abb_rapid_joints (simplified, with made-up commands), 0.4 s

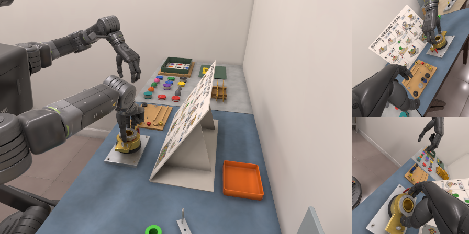R joints 107 34 -97 99 113 -53 -26, 477 -19 78, 0 0 -100, 9 100 0, 62, tips 15 8 124, 24 86 125, 6 84 126, -10 40 66, -21 39 60. L joints 91 76 -58 121 94 -75 11, 434 274 162, 0 0 -100, -81 58 0, 61, tips 15 -9 124, 24 -85 126, 6 -85 125, -10 -40 66, -21 -40 59. Torso joints 192. Base. Camera 619 -703 533, 2 87 -50, 100 -1 3
T_ROB_R: MoveAbsJ [107.5,34.0,-96.7,99.0,112.6,-52.8,-26.0], v10, fine, tool0;
T_ROB_R: g_MoveTo 61.7;
T_ROB_R: Set_thumb [15.4,8.3,124.3];
T_ROB_R: Set_index [23.6,85.8,125.3];
T_ROB_R: Set_middle [5.9,84.1,125.6];
T_ROB_R: Set_ring [-9.7,40.5,65.8];
T_ROB_R: Set_little [-20.6,38.8,59.6];
T_ROB_L: MoveAbsJ [91.3,75.8,-58.5,121.0,94.3,-75.4,10.9], v10, fine, tool0;
T_ROB_L: g_MoveTo 60.9;
T_ROB_L: Set_thumb [15.4,-9.0,124.4];
T_ROB_L: Set_index [24.3,-85.1,125.6];
T_ROB_L: Set_middle [6.2,-84.8,125.3];
T_ROB_L: Set_ring [-9.7,-39.9,66.2];
T_ROB_L: Set_little [-20.9,-39.5,59.2];
Set_torso [192.1];
Set_base [0.0,0.0,0.0];

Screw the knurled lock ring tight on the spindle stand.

T_ROB_R: MoveAbsJ [108.3,33.8,-97.7,100.0,110.6,-51.6,-22.2], v10, fine, tool0;
T_ROB_R: g_MoveTo 52.9;
T_ROB_R: Set_thumb [15.2,9.0,124.3];
T_ROB_R: Set_index [23.5,76.7,125.3];
T_ROB_R: Set_middle [6.4,78.3,125.7];
T_ROB_R: Set_little [-20.8,38.9,59.1];
T_ROB_L: MoveAbsJ [91.3,75.7,-58.5,121.0,94.3,-75.4,10.9], v10, fine, tool0;
T_ROB_L: Set_thumb [15.4,-9.3,124.4];
T_ROB_L: Set_index [24.3,-85.4,125.5];
T_ROB_L: Set_middle [6.3,-84.8,125.3];
T_ROB_L: Set_ring [-9.7,-40.1,65.6];
T_ROB_L: Set_little [-21.6,-39.5,58.6];
